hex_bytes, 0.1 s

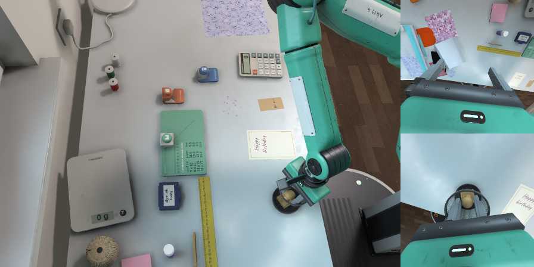R 273 895 260, -14 99 -9, -55 0 83, 31. L 53 635 -54, 0 100 0, -6 0 100, 110. Camera 1694, 3 90 44, 100 -3 0

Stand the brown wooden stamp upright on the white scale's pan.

81480177A800800800B78800800800800800800000
